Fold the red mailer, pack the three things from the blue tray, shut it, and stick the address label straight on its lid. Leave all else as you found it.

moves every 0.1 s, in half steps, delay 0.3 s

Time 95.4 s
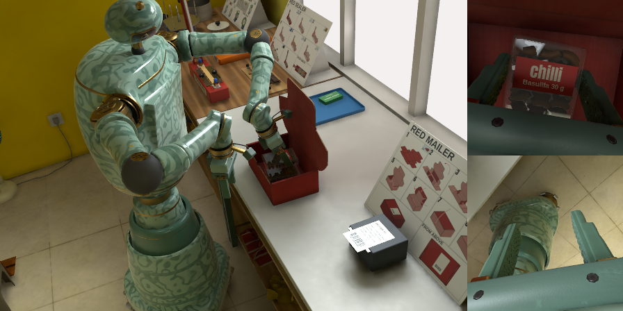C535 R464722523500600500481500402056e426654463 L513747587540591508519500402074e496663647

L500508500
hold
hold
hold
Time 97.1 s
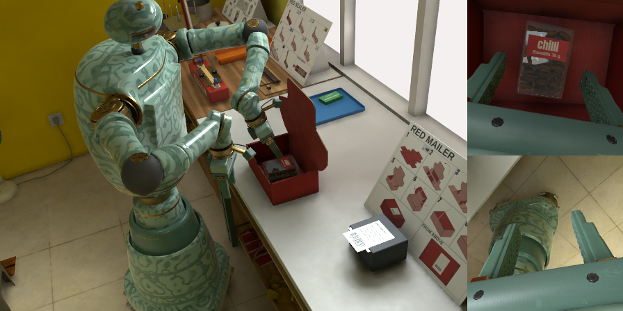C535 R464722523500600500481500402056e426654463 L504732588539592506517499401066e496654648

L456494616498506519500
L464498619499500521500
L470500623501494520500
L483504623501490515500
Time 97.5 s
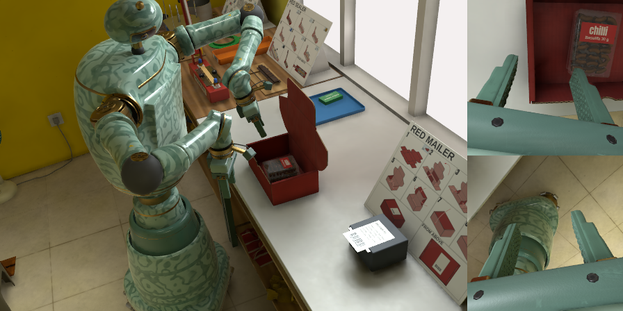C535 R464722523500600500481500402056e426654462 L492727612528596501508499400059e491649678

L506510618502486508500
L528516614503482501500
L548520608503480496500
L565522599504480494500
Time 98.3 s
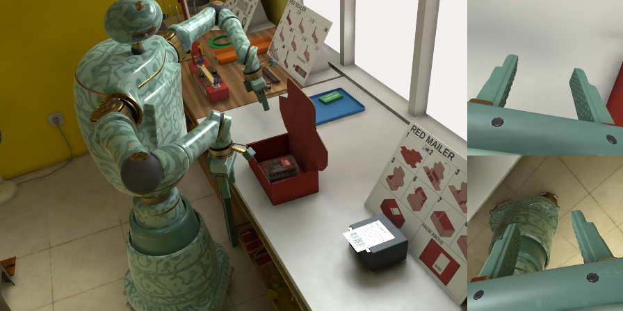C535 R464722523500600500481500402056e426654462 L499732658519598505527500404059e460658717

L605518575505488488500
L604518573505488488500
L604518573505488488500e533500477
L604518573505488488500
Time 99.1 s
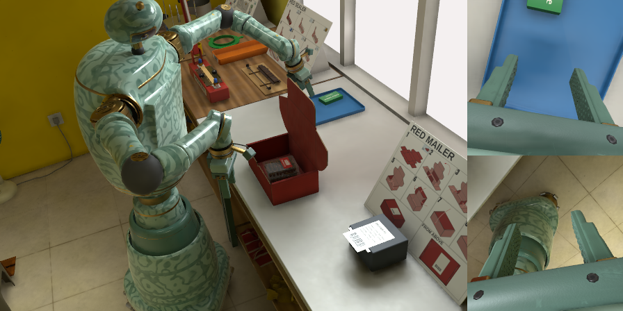C535 R464722523500600500481500402056e426654462 L547741693532593517546501411059e469662711

L519502515502498495500
hold
hold
hold
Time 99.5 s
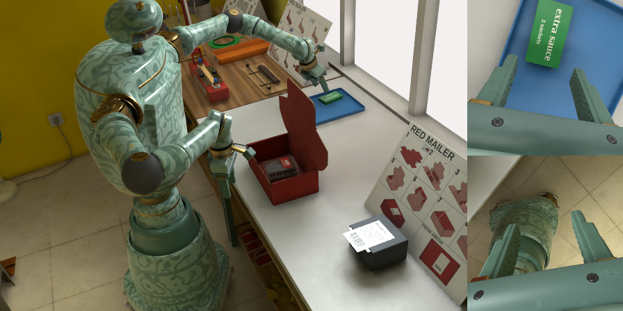C535 R464722523500600500481500402056e426654463 L557743700534592520550500413059e474664706

hold
L510510506500502500500
L520524512
L529538517500502500500
L534546519500504500500
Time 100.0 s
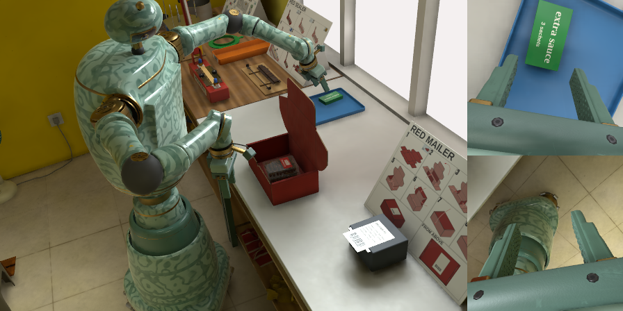C535 R464722523500600500481500402056e426654462 L557743700535591520550500413059e474664707

L527542513
L516534510502502499500
L510526506
L504522503
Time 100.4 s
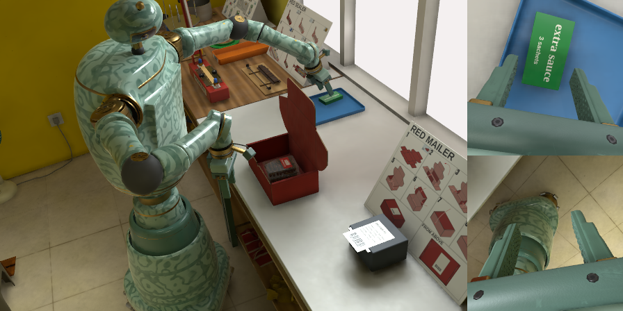C535 R464722523500600500481500402056e426654462 L563751704535592519548500412059e479670700

L502518499
L500512500
L501504502
L500500500
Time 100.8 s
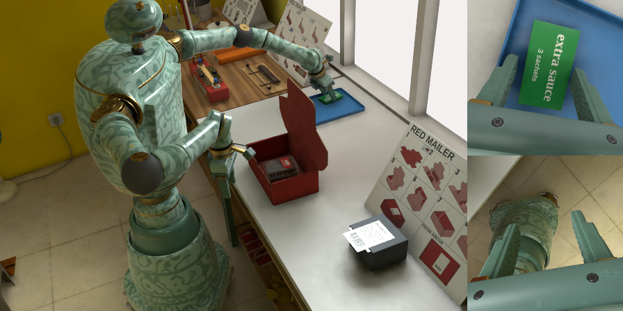C535 R464722523500600500481500402056e426654462 L566758705535592519547501412059e481676695

hold
L498498501500500500486
hold
hold
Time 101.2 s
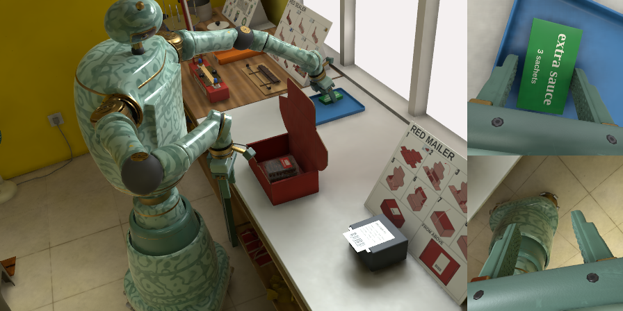C535 R464722523500600500481500402056e426654462 L566759705536591519547500412059e482677694

L500500500
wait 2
L499484498
L497468499
L495450498e491462522
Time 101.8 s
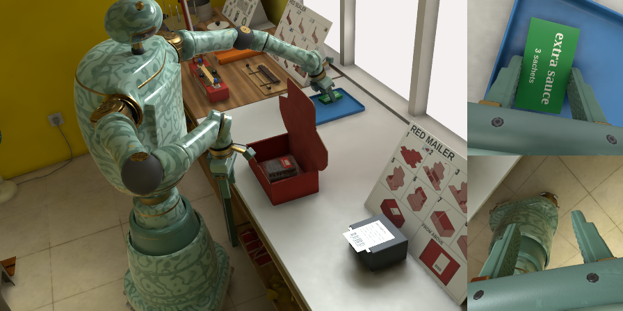C535 R464722523500600500481500402056e426654462 L566759705536591519547500412049e482677694

L487440491498502501500e486454530
L464444478497504504500
L440454461498506505500
L417466446497508508500
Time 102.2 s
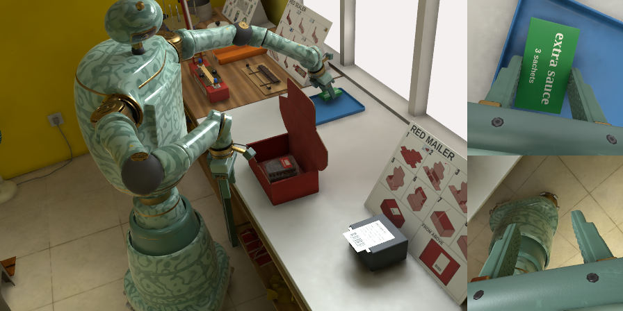C535 R464722523500600500481500402056e426654462 L566753705536591519547500412049e480672698

L402474435496508509500
L396478431496508511500
L393480430496510511500
L393480430496510511500
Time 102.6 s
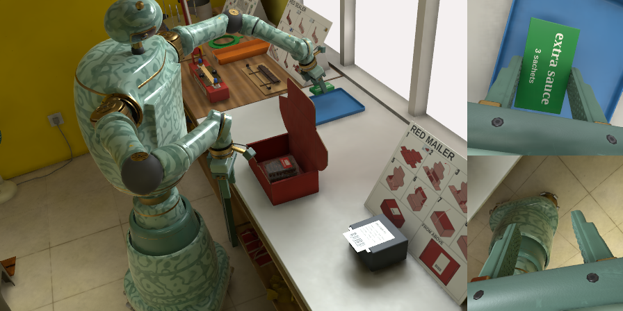C535 R464722523500600500481500402056e426654463 L554743697534593517543500410049e472663708

L393480430496510511500
L395480430496510511500
L395480430496510511500e487488509
L395480430496510511500
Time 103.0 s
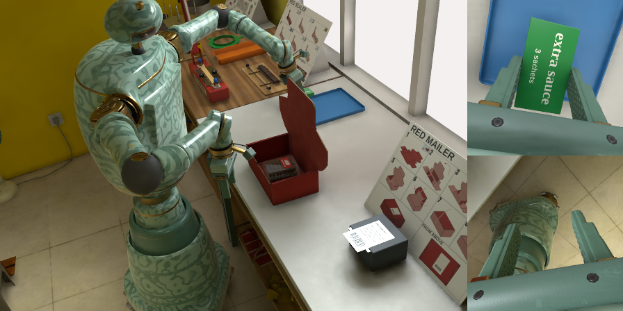C535 R464722523500600500481500402056e426654463 L528738679528595511536500407049e460661718

L395480430496510511500
L403480423497512513500
L416480413499514512500
L435480401498518510500
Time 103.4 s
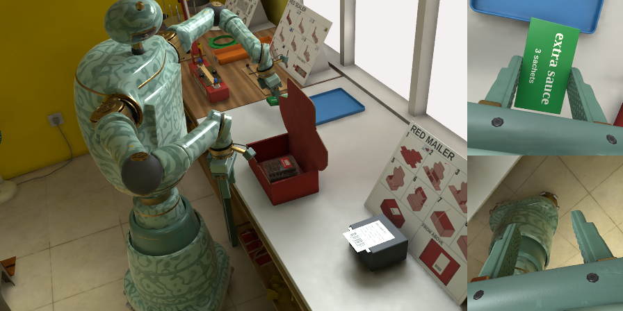C535 R464722523500600500481500402056e426654462 L509734665523597507529500404049e458659719

L451480390498520505500
L474486386500516500500e595464394
L494492382499514494500
L515496378498510487500
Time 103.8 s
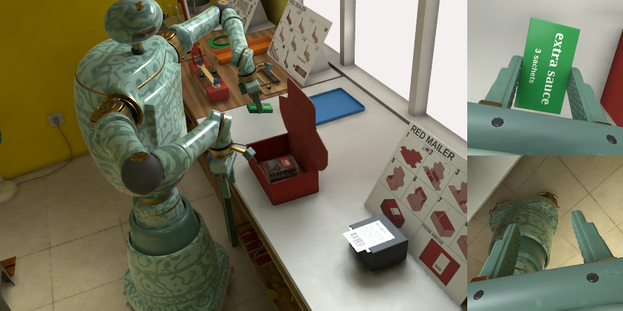C535 R464722523500600500481500402056e426654463 L491729646517598504519501402049e468656712

L527500377500504482500
L536504379499498480500
L542506383500494482500
L544514391499490485500
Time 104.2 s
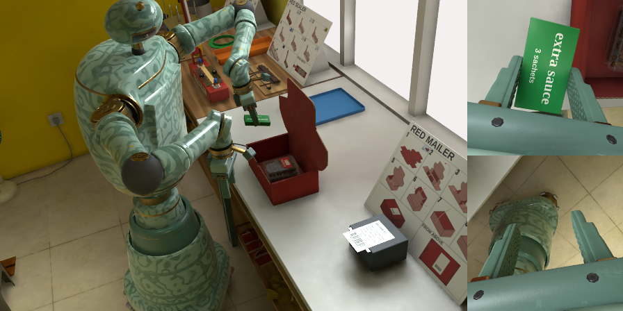C535 R464722523500600500481500402056e426654463 L491727617524597503509501400049e491648678

L544522404500488487500
L539540431499492489500
L529556459498496492500
L518560482
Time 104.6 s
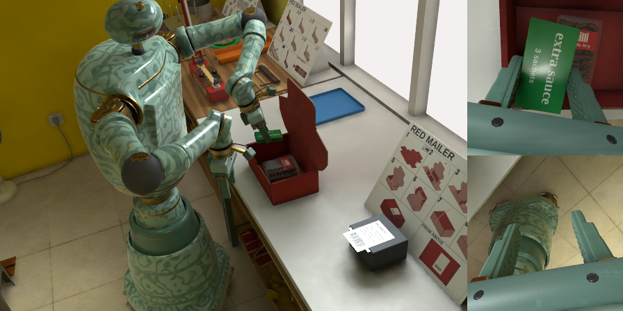C535 R464722523500600500481500402056e426654463 L500729595535594506514501401049e495649656

L509556496
L502544499
L498532501
L498518501
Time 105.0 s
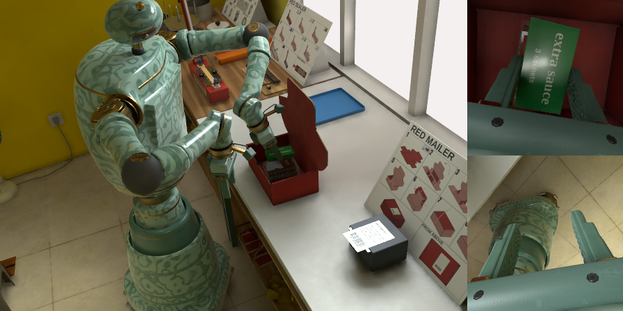C535 R464722523500600500481500402056e426654463 L507740585540591508518501402049e496658644

L500508500
L500504500
hold
hold
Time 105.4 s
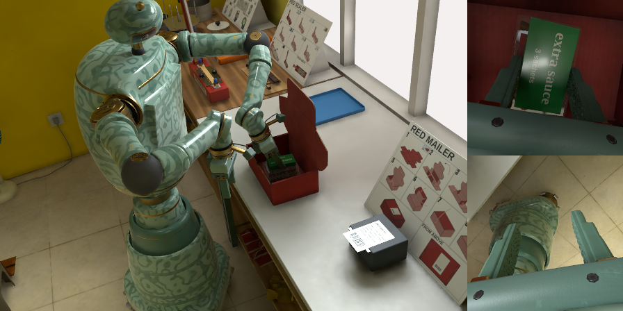C535 R464722523500600500481500402056e426654462 L507748585540591508518500402049e496663644

L500500500500500500500
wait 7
L500500500500500500515
hold
hold
L498498501
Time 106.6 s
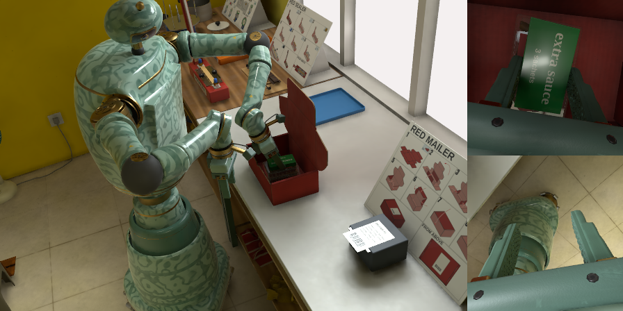C535 R464722523500600500481500402056e426654462 L507748585541591508518500402049e496663643

L498492501
L497474499499500503500
L494452501
L485428510500504504500
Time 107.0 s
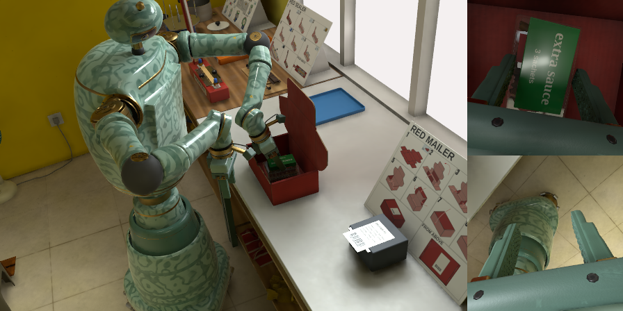C535 R464722523500600500481500402056e426654462 L507748585541591508518500402064e496663644

L475418526501510511492
L464430554502520521500
L455448579503528532500
L450462597502534539500
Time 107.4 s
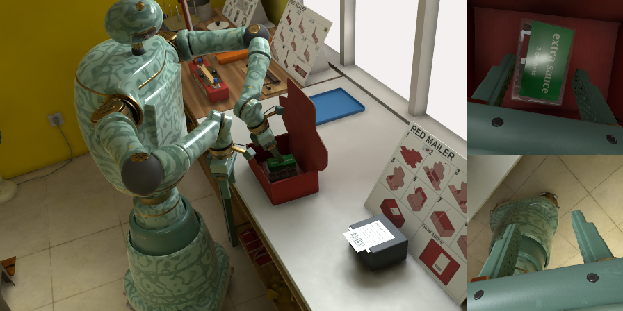C535 R464722523500600500481500402056e426654462 L505735586538592506516500401062e496653649

L452472600502536539500
L460480581501528533500
L471486555501520524500
L485494528502510513500
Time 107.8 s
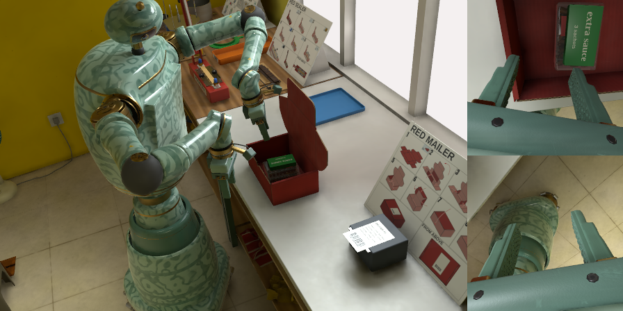C535 R464722523500600500481500402056e426654462 L495724604515599500493502400056e491649676

L496498509
L499500503
hold
hold
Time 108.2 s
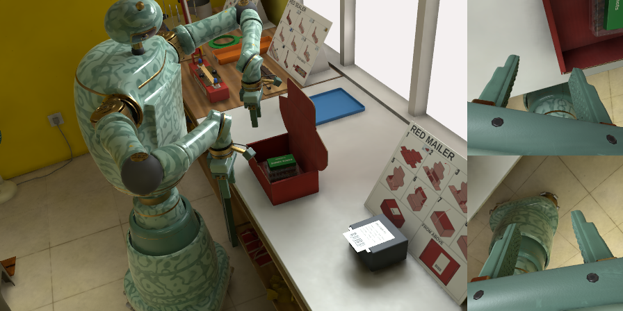C535 R464722523500600500481500402056e426654462 L489722614500600499480499402056e488650684

hold
B500497503
B498491513
B496482525
B496473536
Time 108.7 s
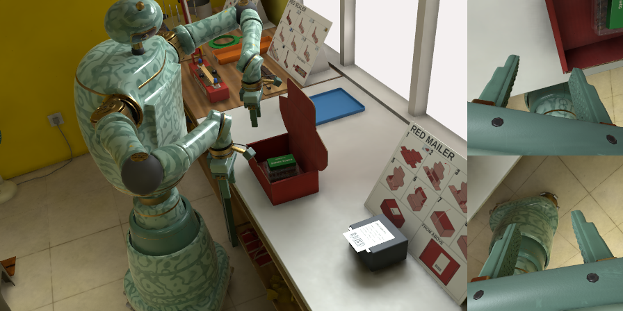C535 R464722523500600500481500402056e426654462 L489722614500600500480500402056e488650684

B495466546
B494460555
B494456562
B493453565
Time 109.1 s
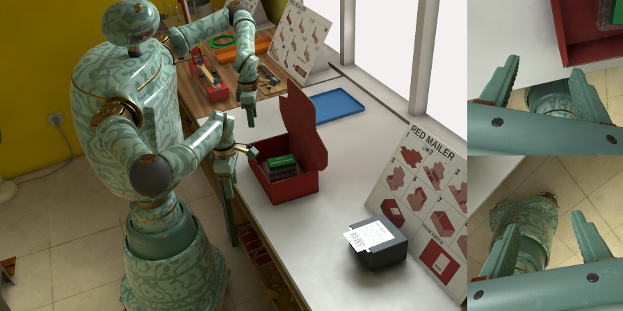C535 R466721522500600500488500401056e433654458 L485722614500600500488500401056e479650684

B493451566
B494452565
B494455561
B494460555
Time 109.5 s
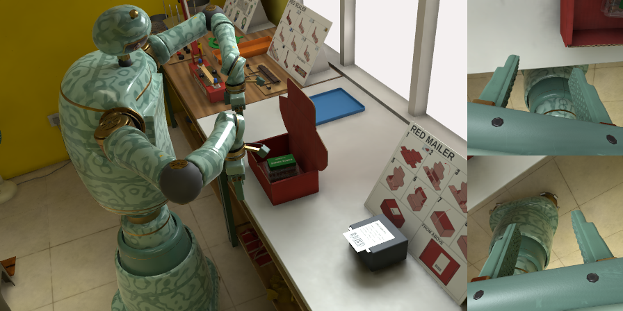C535 R473722519500600500506500400056e452654451 L474722613500600500506500400056e455650681

B494466547
B495473537
B497481526
B499491513
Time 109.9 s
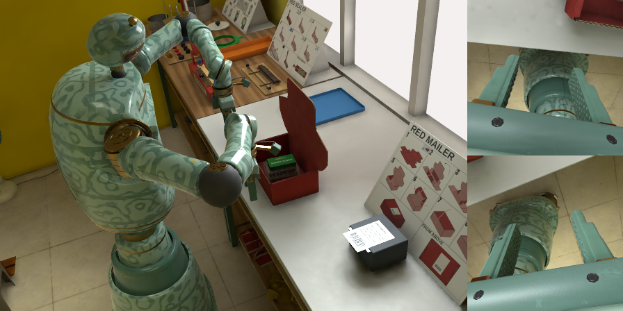C535 R480722517500600500525500403056e472654446 L464722610500600500525500403056e432650673

hold
hold
hold
hold
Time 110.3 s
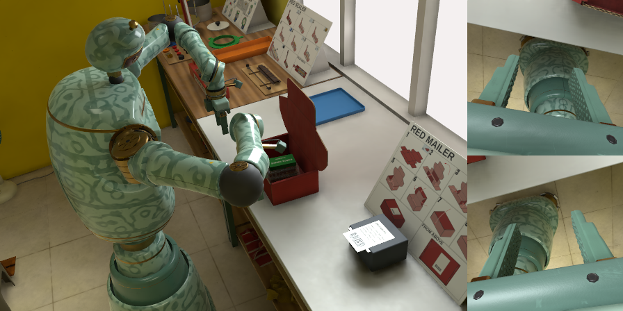C535 R484722517500600500533500406056e482654446 L459722608500600500533500406056e423650668

hold
hold
R516496505507488496500 L512496510497510495500
R537492511514472493500 L526494521494524487500
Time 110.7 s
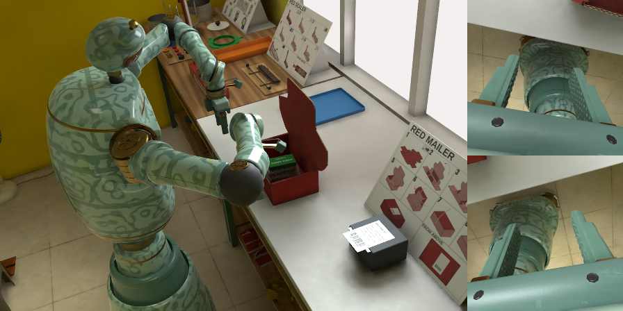C535 R483722517500600500533500406056e481654446 L459722608500600500533500405056e423650668

R555490517524454490500 L538490530487540479500
R572486522533440486500 L551486539483552475500
R577484524538432481500 L558484545480558470500
R580482525539428480500 L559484546481564467500
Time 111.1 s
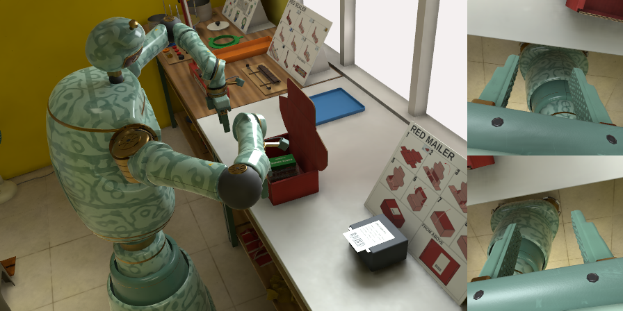C535 R487721518502600506542505410056e480655444 L462722611504600497524496403056e420651670

R580482525540426482500 L558484549480566465500
R580482525540426482500 L557482547480566465500
R580482525539430480500 L557482547480566465500
R580480525539434480500 L556482546480566465500
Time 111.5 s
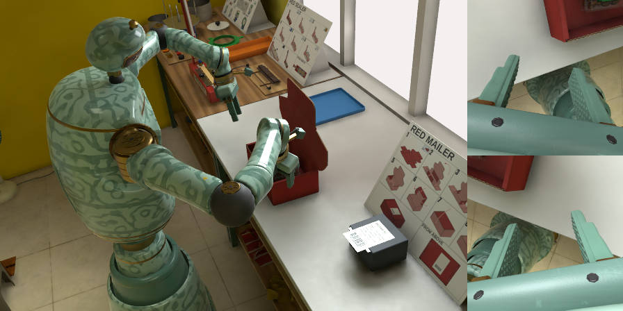C535 R504718524502594535581519445056e476662438 L474718620520595478478482404056e407660678

R582482530536444482500 L558482545481562467500
R585486536531456482500 L564484542481556467500
R573490535525468483500 L573486533484546468500
R553494529518482487500 L577488524487536471500
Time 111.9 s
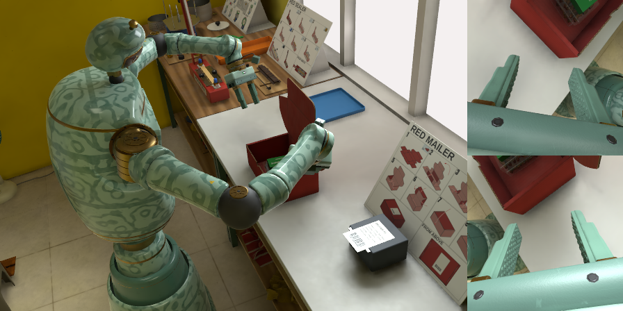C535 R524713530485577562599514507056e483670448 L488714632524582448425481436056e406670677

R528496515510492493500 L567490513492526475500
R507498505e505494511 L550494506495514482500
L526498503498506492500
hold
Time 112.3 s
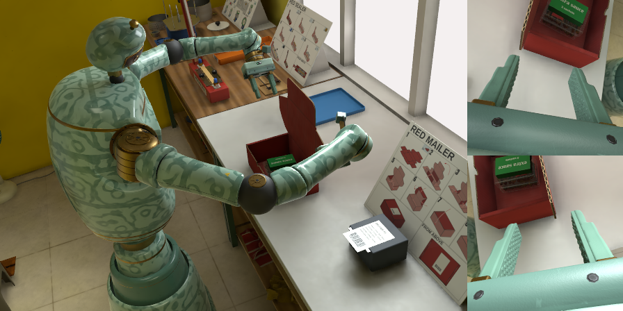C535 R539712537478567571596500529056e489673461 L504711639521569431406495467056e422674668

hold
L500498500
R499498498
R499500503500500500488 L500502496500498500488e500510500
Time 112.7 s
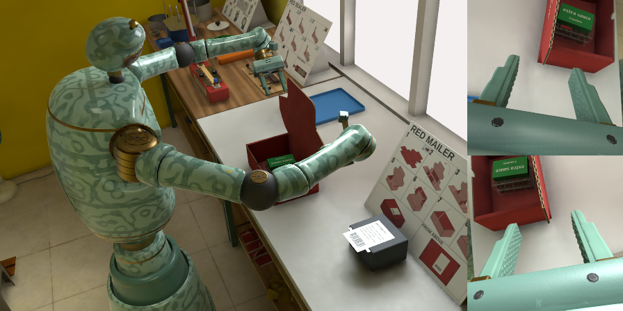C535 R539711538478567571596500529056e489672461 L509711640521566428404499472056e427674665

R495514521499498503500e505518520 L503516483499498503500e501526493
R490530538498496505485e508528534 L506532468500498504474e504532487
R488536542499496503500 L511536463499498503500
R487530536500498500500 L509532464
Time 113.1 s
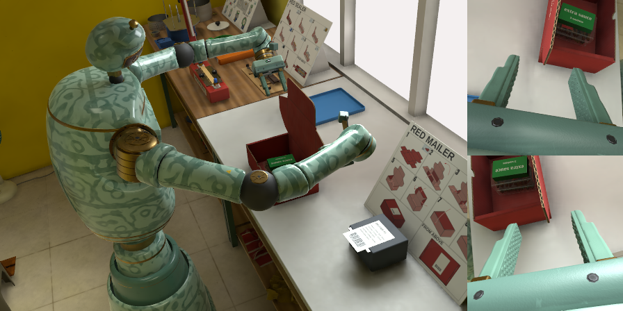C535 R539712538478567571596500529045e489673461 L509711639521567429404500471056e426675665

R489522523 L504522473
R492512515 L503512483
R496506506 L501506493
hold
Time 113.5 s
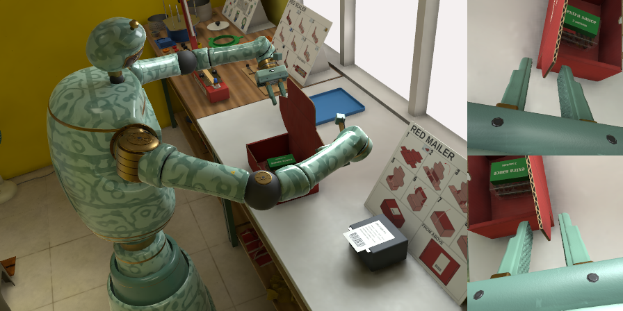C535 R537719546475567570595502532030e491678467 L511718632521567429405497470030e428681662

hold
R498498501500500500470 L498498501500500500470
hold
hold
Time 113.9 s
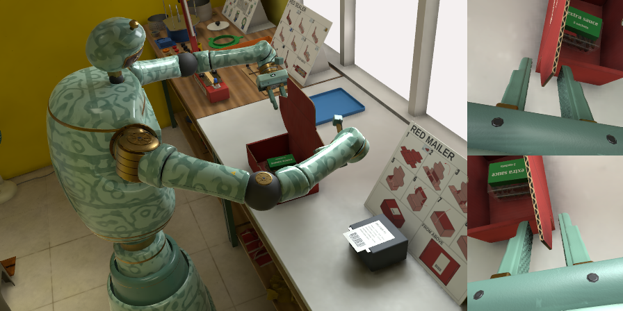C535 R536721548475567570595502532030e491679468 L512720630521567429405497470030e428682661

hold
hold
hold
hold
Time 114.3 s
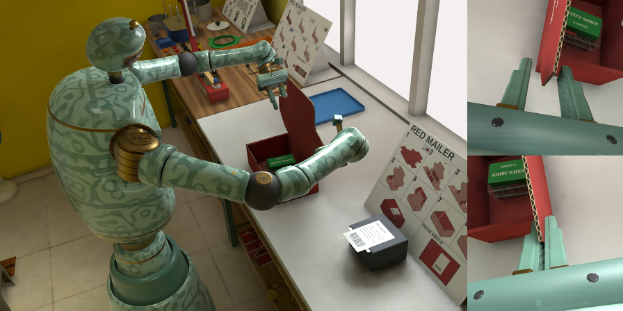C535 R536721548475567570595502532002e491679468 L512720630521567429405497470030e428682661

hold
hold
hold
R497498499
L497498499
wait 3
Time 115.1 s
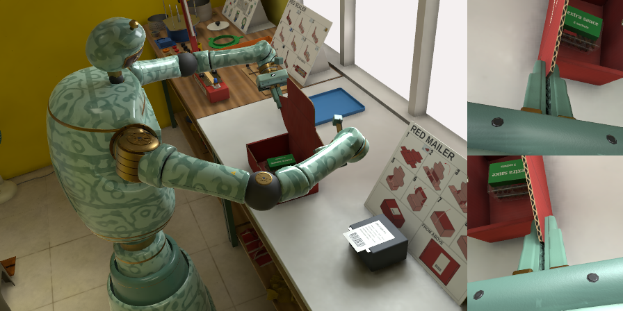C535 R536721548475567570595503531002e491679468 L512720630521567429405498470002e428682661

R492498497499516498500 L492498497500484500500
R485498496499532498500 L484496495501466502500
R475496495499544498500 L475496490501454502500
R471498496499554498500 L473496487501446502500
R470498499499560498500 L473498482501442502500
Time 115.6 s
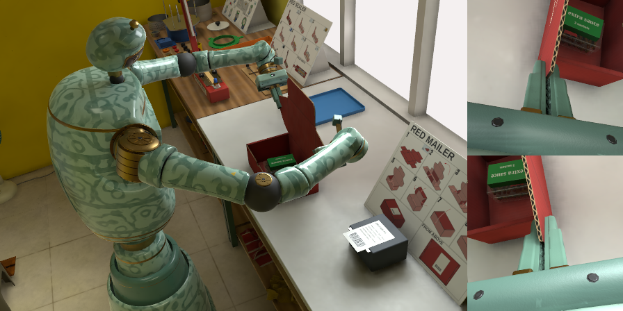C535 R535721548479567571596503527002e490679465 L512720630525567430406498465002e425683664

R470496502499560498500 L473498478501440502500
R470496506500556500500 L477498476499442503500
R470498511500552500500 L483498475499448503500
R472500516500552500500e503522510 L487500473499448503500
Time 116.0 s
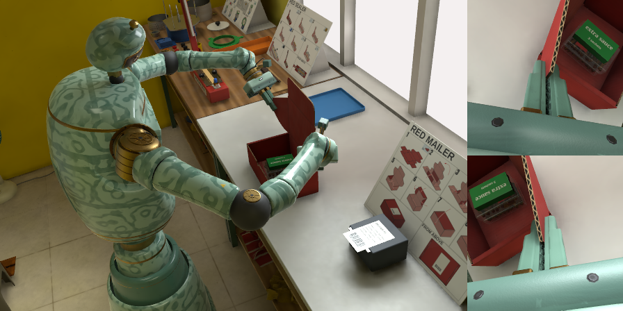C535 R529720548509568573599502486002e483677449 L506720627550568446428498431002e409683674

R477500521500558500500 L489500470499442503500e521534480
R479498524502562499500 L493500468498438501500
R480498528501562497500 L499500467498438501500
R483500529501558497500 L503502470498442501500
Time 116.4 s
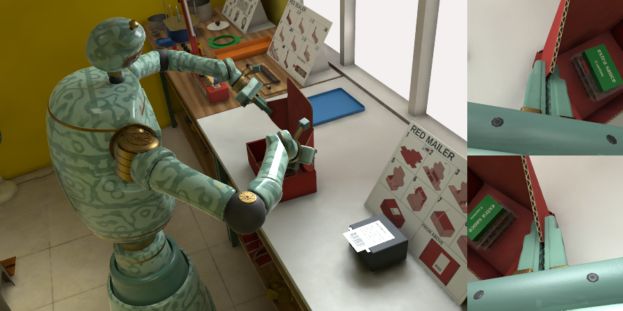C535 R523720549538569561584502445002e481676447 L502720622568569474465499406002e405682676

R488498526502552499500 L504500473498448501500
R489500523501542497500 L504500476499458498500
R489502514504526491500e508520552 L498504483500472491500
R487508504507514483500e497522521 L492508488503486483500
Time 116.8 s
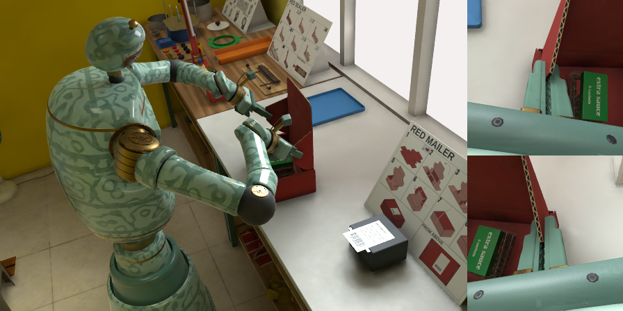C535 R518720555565569532544500410002e489686468 L502720614572569513517500401002e421692663

R484514499508506476500 L486514489504494478500
R480518496508500471500 L482518491506498472500e478526500
R479522495511500468500 L481522494509500469500e475524504
R479524495512500467500 L481522494511500468500
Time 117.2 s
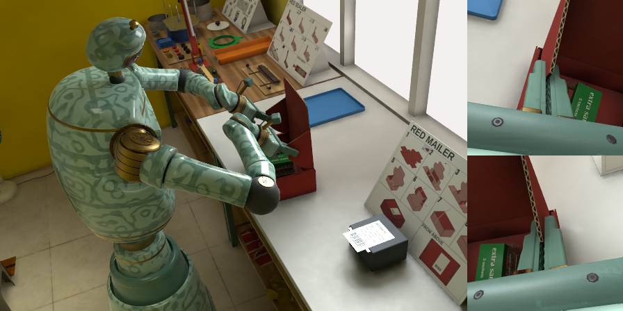C535 R516721557575563521527500404002e489689475 L501721611573563527535500406002e424697657

R481524494512496467500 L482522496511502468500
R484524495511494468500 L485522496509504469500
R487522496509494473500 L487520497510504475500
R487518497506496481500e495510498 L490514498507504483500
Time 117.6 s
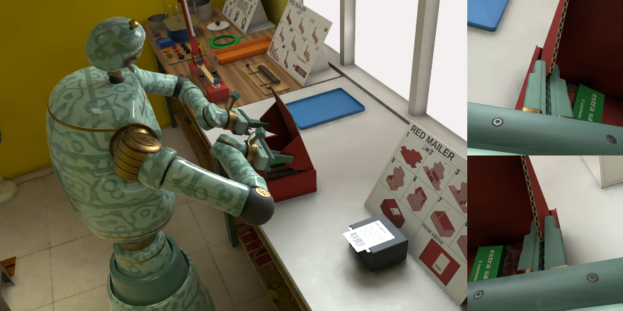C535 R512726556589539525527501404002e484699473 L497726609586539532535499406002e418704657

R493510499504496489500 L495508498503504492500
hold
hold
L499498498501502502520
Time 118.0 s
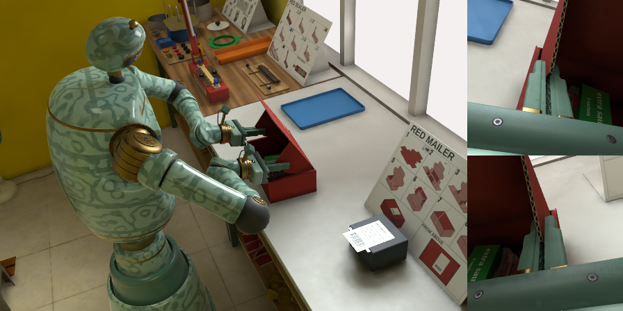C535 R509730555593521529529500404002e482702473 L494730609593521531532499405002e415707657

L495498498
L478498496501502497500e492498506
L460498491501502493500e484508504
L453498490e479516502
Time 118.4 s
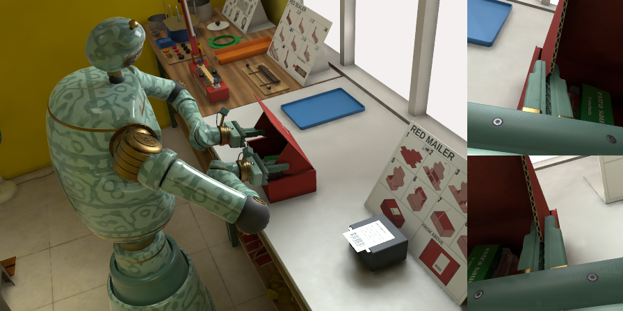C535 R509730555593520529530500405002e482702473 L494730609593520531532500405023e414707657

L453498492e478516500
L465498502501500502500
L478498518500500504492
L485498541497500508500
